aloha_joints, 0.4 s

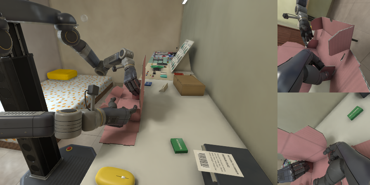R joints 73 53 -100 91 126 -34 23, 497 -102 881, -6 99 -8, 94 3 -34, 53, tips 15 -1 124, 18 91 126, 6 44 74, -10 41 66, -21 39 60. L joints 50 43 -68 100 66 -72 -73, 502 103 843, 49 -4 -87, 8 100 0, 0, tips 16 -40 124, 16 -56 126, 4 -53 126, -12 -50 121, -28 -51 109. Torso joints 505. Base. Camera 636 -590 1149, -15 91 -39, 99 17 1
[0.868, 0.754, -1.180, 1.746, 1.154, -1.257, -1.277, 0.00, 0.016, -0.040, 0.124, 0.016, -0.056, 0.126, 0.004, -0.053, 0.126, -0.012, -0.050, 0.121, -0.028, -0.051, 0.109, 1.282, 0.926, -1.746, 1.597, 2.192, -0.596, 0.406, 0.55, 0.015, -0.001, 0.124, 0.018, 0.091, 0.126, 0.006, 0.044, 0.074, -0.010, 0.041, 0.066, -0.021, 0.039, 0.060, 0.505, 0.000, 0.000, 0.000]

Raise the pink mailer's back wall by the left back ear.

[0.866, 0.754, -1.180, 1.740, 1.154, -1.255, -1.279, 0.24, 0.015, -0.027, 0.124, 0.017, -0.067, 0.125, 0.005, -0.064, 0.126, -0.012, -0.065, 0.121, -0.028, -0.068, 0.109, 1.278, 0.931, -1.749, 1.592, 2.190, -0.597, 0.413, 0.58, 0.015, -0.001, 0.125, 0.013, 0.097, 0.124, 0.006, 0.044, 0.075, -0.010, 0.041, 0.066, -0.021, 0.038, 0.059, 0.504, 0.000, 0.000, 0.000]
